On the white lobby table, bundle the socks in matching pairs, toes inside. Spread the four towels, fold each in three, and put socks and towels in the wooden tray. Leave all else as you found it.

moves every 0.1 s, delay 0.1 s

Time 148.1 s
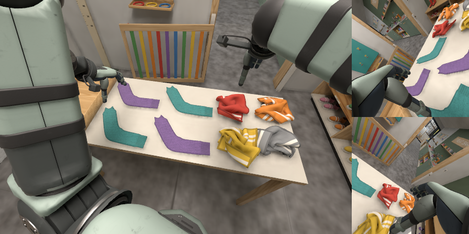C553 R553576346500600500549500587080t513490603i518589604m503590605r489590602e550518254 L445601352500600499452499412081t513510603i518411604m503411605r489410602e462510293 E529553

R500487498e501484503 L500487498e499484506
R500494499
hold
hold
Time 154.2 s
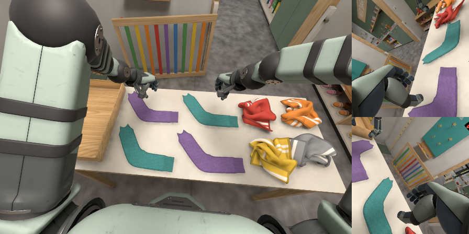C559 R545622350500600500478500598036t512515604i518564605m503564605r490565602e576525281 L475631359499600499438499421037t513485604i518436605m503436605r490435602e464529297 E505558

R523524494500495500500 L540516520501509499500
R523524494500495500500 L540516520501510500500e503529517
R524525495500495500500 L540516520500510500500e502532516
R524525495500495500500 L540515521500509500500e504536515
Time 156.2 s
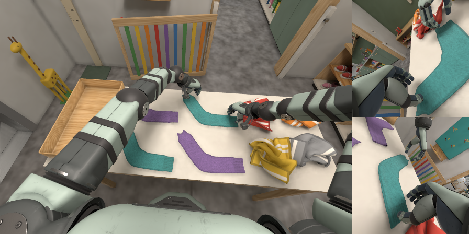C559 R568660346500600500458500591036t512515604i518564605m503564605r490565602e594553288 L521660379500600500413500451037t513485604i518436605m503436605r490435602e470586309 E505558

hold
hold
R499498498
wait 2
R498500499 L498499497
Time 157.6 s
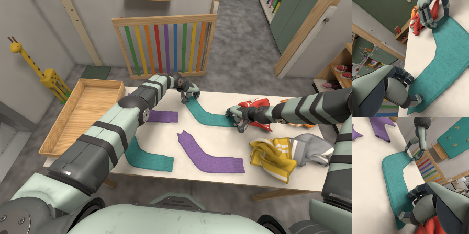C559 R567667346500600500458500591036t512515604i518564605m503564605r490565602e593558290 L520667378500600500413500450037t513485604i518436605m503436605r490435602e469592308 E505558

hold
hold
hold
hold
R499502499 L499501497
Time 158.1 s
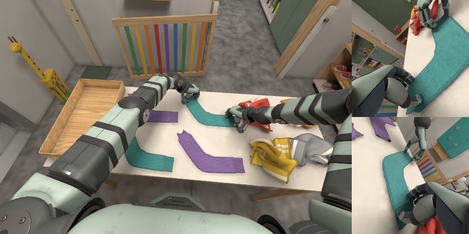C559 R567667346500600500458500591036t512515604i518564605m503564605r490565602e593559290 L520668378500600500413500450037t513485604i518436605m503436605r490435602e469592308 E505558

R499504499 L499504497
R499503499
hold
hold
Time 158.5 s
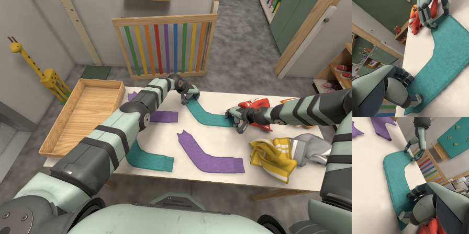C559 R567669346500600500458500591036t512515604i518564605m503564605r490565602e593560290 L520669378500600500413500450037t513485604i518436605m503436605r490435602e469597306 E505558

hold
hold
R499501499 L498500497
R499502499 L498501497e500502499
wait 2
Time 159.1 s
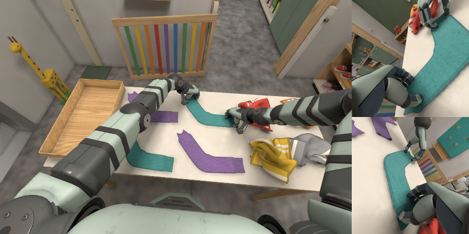C559 R567669345500600500458500591036t512515604i518564605m503564605r490565602e593560291 L520670378500600500413500450037t513485604i518436605m503436605r490435602e469596306 E505558

L498498496
hold
hold
hold
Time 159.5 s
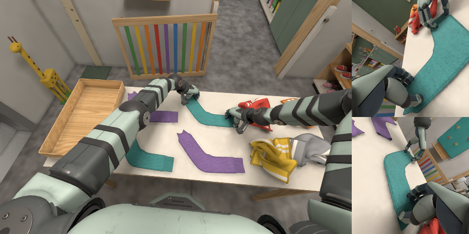C559 R567669346500600500458500591036t512515604i518564605m503564605r490565602e592560291 L520670378500600500413500450037t513485604i518436605m503436605r490435602e469596307 E505558

hold
R499500499 L499500497
R499501499 L499501497
R499501499
hold
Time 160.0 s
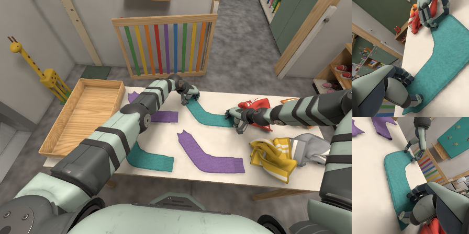C559 R567670346500600500458500591036t512515604i518564605m503564605r490565602e592561291 L520670378500600500413500450037t513485604i518436605m503436605r490435602e469598306 E505558

hold
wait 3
R499501499 L498499496
R499502499 L498500496
hold
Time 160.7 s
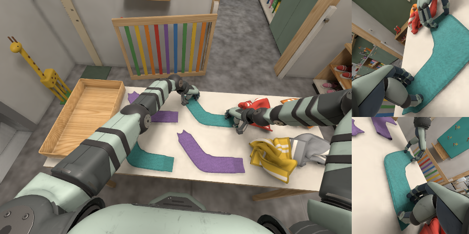C559 R567670346500600500458500591036t512515604i518564605m503564605r490565602e592561291 L520670378500600500413500450037t513485604i518436605m503436605r490435602e469598306 E505558

L498500497t500501501
hold
Rm500501501 Lm500500501
Rt500502500i500499500m500499500r500498500 Lt500498500i500502500m500501500r500502500
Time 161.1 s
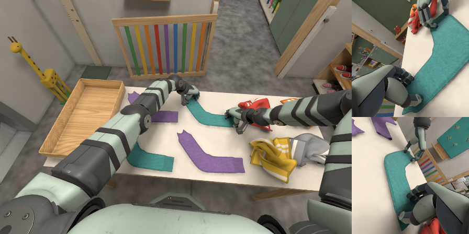C558 R567670346500600500458500591036t512515604i518564605m503564605r490565602e592561291 L520670378500600500413500450037t513485605i518436605m503436605r490435602e469599306 E505558

R500501499t500505500i500495500m500496500r500495500 Lt500495500i500505500m500505500r500505500
Rm500495500r500495500 Lt500494500i500505500r500505500
Rt500504500i500495500r500495500 Li500505500m500505500r500505500
Rt500504500i500495500m500496500r500495500 Lt500494499i500505500m500505500r500505500
Ri500495500m500496500r500495500 Lt500494499i500505500m500505500r500505500
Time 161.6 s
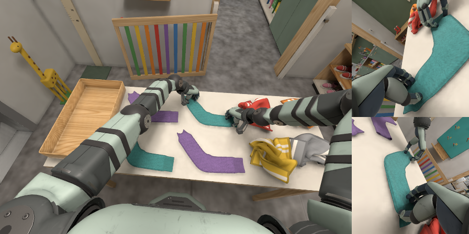C558 R567670346500600500458500591028t513519604i518560605m503560605r490560602e593561291 L520670378500600500413500450028t513481605i518441605m503440605r490440602e470599306 E505558

Rt500504500i500495500m500496500r500495500 Lt500494500i500506500m500505500r500505500
Rt500504500i500495500m500496500r500495500 Lt500496500i500506500m500505500r500505500
Rt500504500i500495500m500496500r500495500 Lt500496500i500506500m500505500r500505500
R499501498t500504500i500494500m500496500r500495500 Lt500495500i500506500m500505500r500505500
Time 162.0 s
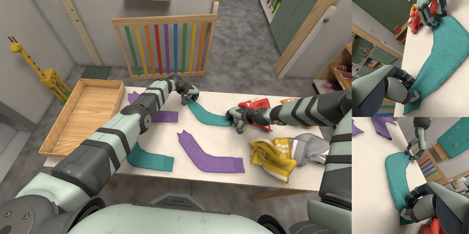C558 R567670346500600500458500591019t513523604i518554606m503554605r490553602e593561291 L520670378500600500413500450016t512475605i518448606m503447605r490447602e470599306 E505558

Rt500504500i500494500m500496500r500494500 Lt500495500i500506500m500505500r500505500
Rt500504500i500494500m500496500r500494500 Lt500495500i500506500m500505500r500505500
Rt500504500i500493499m500496500r500494500 Lt500494500i500507499m500505500r500505500
Rt500504500i500493499m500496500r500494500 Lt500494500i500507499m500505500r500505500
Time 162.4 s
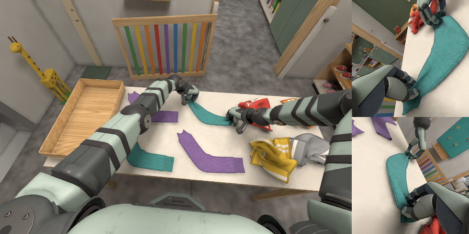C558 R567670346499600500458500591009t513527604i518549606m504550605r490546603e593561291 L520670378500600500413500450004t512470605i518454606m503453605r490453602e470599306 E505558

Rt500505500i500493499m500496500r500494500 Lt500494500i500507498m500505500r500506500
Rt500505500m500496500r500494499 Lt500492499m500505500r500506500
R500501499t500505500i500494499m500496500 Lt500497499i500504499m500506500r500505500
Rt500507499m500495500 Lt501487496i499507498m500504498
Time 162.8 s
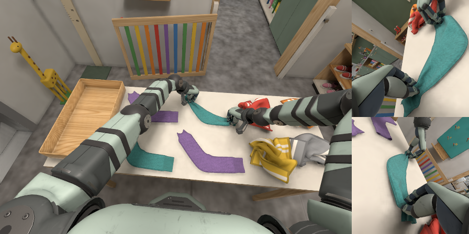C558 R567670346500600500458500591002t513530605i518544606m504546605r489540603e592561291 L520670378500600500413500450000t512469606i518456606m503457606r489459603e469599306 E505558

Rt500508499m500495500 Lt503475490i498514494m501506496
Rt500503499i499497499m500494500 Lt504465483i497519491m501508494
Rt500509498i499495499m500498499 Lt505465482i498520490
Rt502521492i498488495m500495496 Li498520490
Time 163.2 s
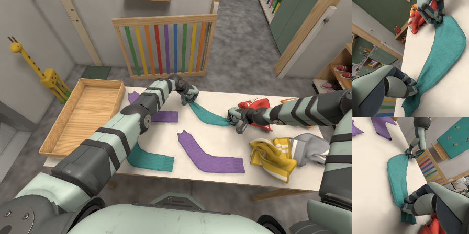C558 R567669346500600500458500591000t513530606i518542606m503543606r489538602e593561291 L520670378500600500413500450000t512467606i518456606m504458606r489462603e470599306 E505558

Rt503531486i498482492m501492495 Lt505467483
Rt505535482i498479489m501490494
Rm501490495
Ri498480490
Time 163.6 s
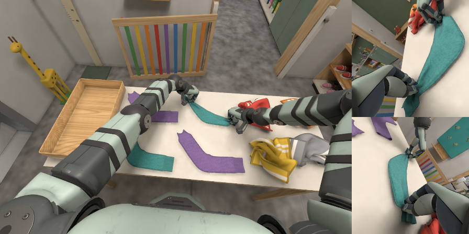C558 R567670346500600500458500591000t512531606i517542605m503543606r489538602e592561291 L520670378500600500413500450000t512466605i518456606m503458605r489462603e470599306 E505558

L498501497
Rt504533483
hold
Re507507497
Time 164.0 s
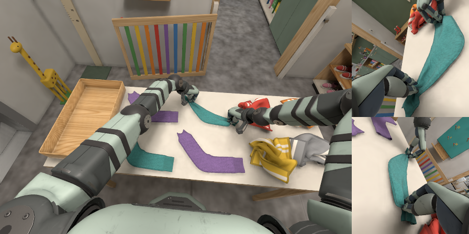C558 R567670346500600500458500591000t512532605i518541605m502541605r489538602e592561291 L520670378500600500413500450000t512466605i518456606m503458605r489462603e470599306 E505558

Re515510492 Le500499500
Re518513489
Re517514489
Re515515489
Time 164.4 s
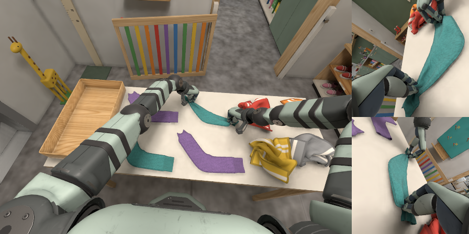C558 R567670346500600500458500591000t512532605i518541605m502541605r489538602e599565287 L520670378500600500413500450000t512466605i518456606m503458605r489462603e470599306 E505558

R500500499e515516489
R500496499e508505492 L498496497
R500489499 L498489497
R498483500501500500500 L497483497
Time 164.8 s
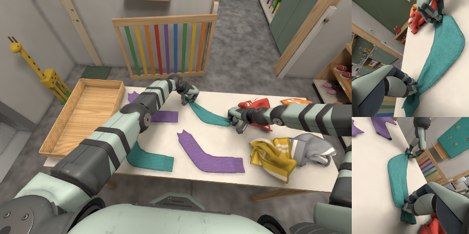C558 R567670346500600499458500591000t512532605i518541605m502541605r489538602e603568284 L520670378500600500413500450000t512466605i518456606m503458605r489462603e469596307 E505558

R499481499 L497480497
R500482498 L498480497
R500483498 L499481497
R496482497 L497481496
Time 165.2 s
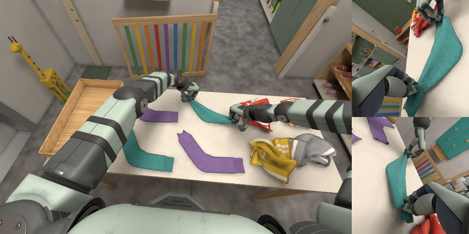C559 R567663346500600500458500591000t512532605i518541605m502541605r489538602e604563281 L520663378500600500413500450000t511466605i518457606m503458606r489462603e469583310 E505558

R492480495 L492480493e494471504
R490478493500500499500 L489478492e491469504
R490478492 L489477492
R490478493 L489478492
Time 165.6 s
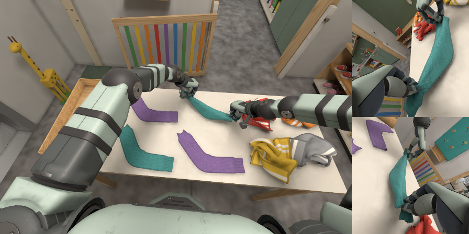C559 R565655344500600500458500591000t512532605i518541605m502541605r489538602e605557279 L518655376500600500413500450000t511466605i518457606m503458606r489462603e467570311 E505558

R490480493 L490480492
R490479493 L490479493
R490479493 L490479493
R485482490 L485482491
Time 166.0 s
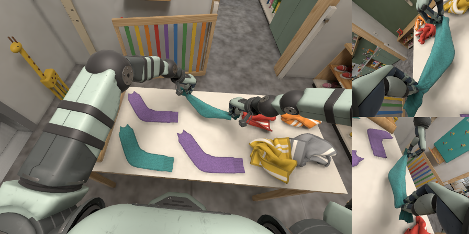C559 R561645341500600500458500591000t512532605i518541605m502541605r489538602e605550276 L513645373500600500413500450000t511466605i518457606m503458606r489462603e464555310 E505558

R478487485 L479487487500501500500
R475491483500501500500 L475491484
R474492482 L473492483
R474492482e491494506 L474492483500501500500
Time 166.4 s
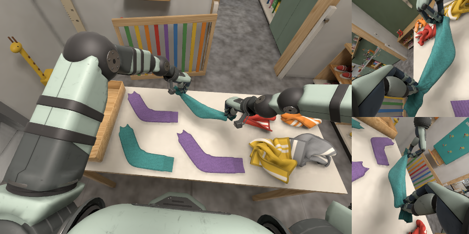C559 R553640337500600500459500591000t512532605i518541605m502541605r489538602e603547276 L506640369500600500413500451000t511466605i518457606m503458606r489462603e460548308 E505558

R474492482499501500500e490494507 L475492483
R473495481e485493510 L474494483
R472498480 L472498482500501500500
R470500480 L471500481
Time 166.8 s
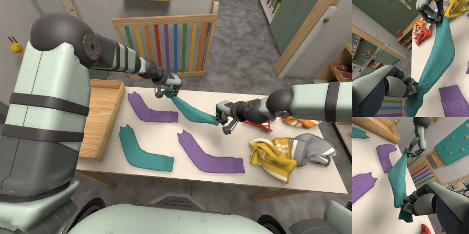C559 R542637329500600500460500592000t512532605i518541605m502541605r489538602e599543279 L496637362500600501412500452000t511466605i518457606m503458606r489462603e455540306 E505558

R470501480 L470501481
R470501479500501500500 L471501481
R470501479 L471501481
R471501479 L471501481499501500500
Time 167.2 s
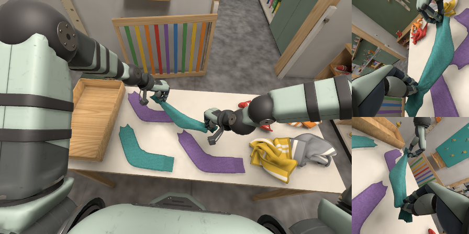C559 R530637321500600500461500592000t512532605i518541605m502541605r489538602e589540285 L484638354500600501412500452000t511466605i518457606m503458606r489462603e448535303 E505558

R471501479 L471500481
R471501480500501500500e458495514 L472501481500501500500
R471501479e454495511 L472501482
R471501479e452496508 L471501481
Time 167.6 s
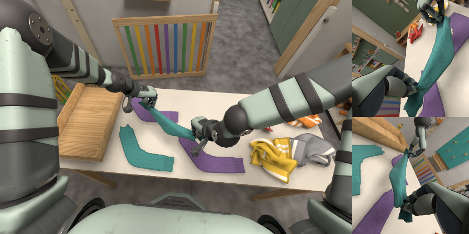C559 R518638313500600500461500592000t512532605i518541605m502541605r489538602e572537292 L472638347500600500411500453000t511466605i518457606m503458606r489462603e441532301 E505558

R472501479e451496503 L471501481
R472501480500501500500e451497500 L472500482500501500500
R471501479e453502499 L472501481
R471501480e458504498 L473500481
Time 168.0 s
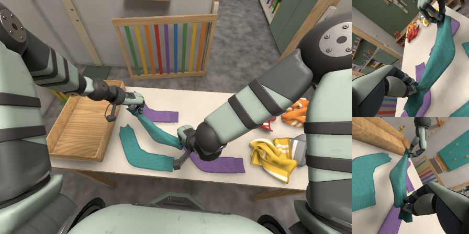C559 R505639305500600500462500592000t512532605i518541605m502541605r489538602e551535293 L460639339500600500411500454000t511466605i518457606m503458606r489462603e434530299 E505558

R472501479e459504494 L473501481
R473501480500501500500e464508495 L473501482
R473501480e471516500 L473501482500501500500
R481501485e483515502 L482500487
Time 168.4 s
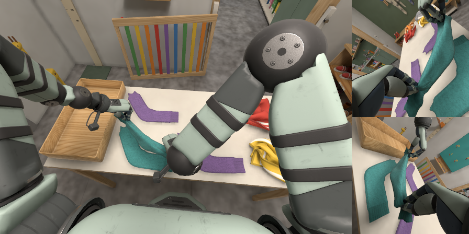C558 R493639297500600500463500593000t512532605i518541605m502541605r489538602e533537292 L448640332500600500411500454000t511466605i518457606m503458606r489462603e426529296 E505558

R493500493e494508502 L493500494
R500499498500500500500 L500499498
R502499499 L502499499500500501500
hold
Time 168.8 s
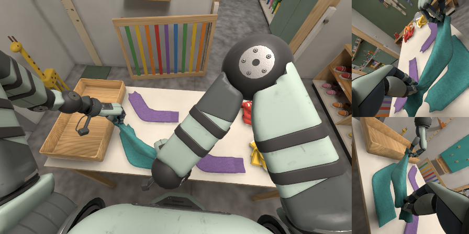C558 R488640294500600500463500593000t512532605i518542605m502541605r489538602e528541292 L443640329501600500411501455000t511466605i518457606m503458606r489462603e423529295 E505558

L500499499
hold
hold
R502500499 L501498499
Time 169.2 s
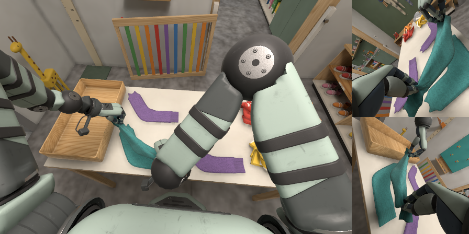C558 R488640294500600500463500593000t512532605i518542605m502541605r489538602e528541292 L443640329500600500411500455000t511466605i518457606m503458606r489462603e423529295 E505558

hold
hold
hold
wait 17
R502499501 L501499501 B499501500
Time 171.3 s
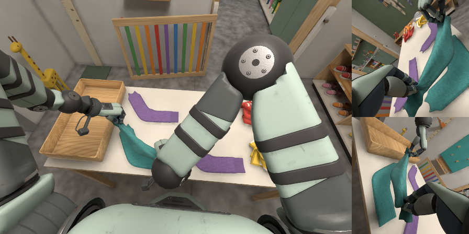C558 R488640294500600500463500593000t512532605i518542605m502541605r489538602e528541292 L443640329500600500411500455000t511466605i518457606m503458606r489462603e423529295 E505558

R503499503 L502499503 B496501500
R503500505 L503499505 B494502500
R504500505 L504499506 B492503500
R505499507 L505499507 B490503501
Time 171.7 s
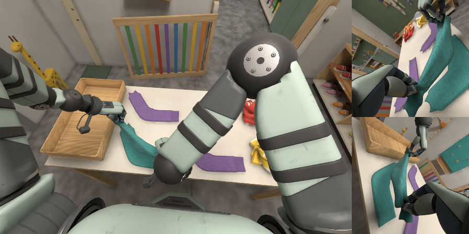C559 R488640296500600500463500593000t512532605i518542605m502541605r489538602e530541293 L443640330500600500411500455000t511466605i518457606m503458606r489462603e424529295 E505558

R506499510 L505499510 B488504501
R506499511 L507499511 B487504500
R507499512 L507499512 B487505500
R507500513 L507499513 B486505501
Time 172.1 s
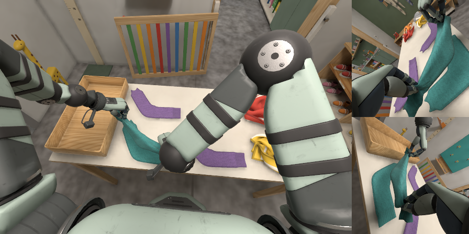C558 R491640300500600500463500593000t512532605i518542605m502541605r489538602e536541295 L446640335500600500411500455000t511466605i518457606m503458606r489462603e425530297 E505558

R507500515 L507499515 B485505501
R507499514 L507499514 B484504500
R508499513 L507498513 B485505500
R508499512 L507499512 B485505500
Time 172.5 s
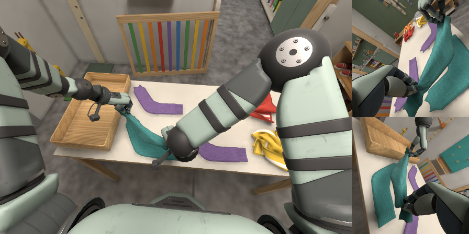C559 R494640307500600500463500593000t512532605i518542605m502541605r489538602e543541297 L448640341500600500411500455000t511466605i518457606m503458606r489462603e427532299 E505558

R506499512 L506499512 B487505501
R505500511 L506500512 B487504501
R505499510 L506499510 B489504500
R505499508 L505499508 B490503500
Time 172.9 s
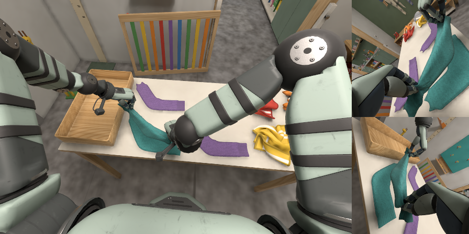C559 R496640312500600500463500593000t512532605i518542605m502541605r489538602e549542298 L451640347500600500411500455000t511466605i518457606m503458606r489462603e429534301 E505558

R505499506 L504498506 B492502500
R503500504 L503499504 B494502500
R502499502 L502499503
B499500500
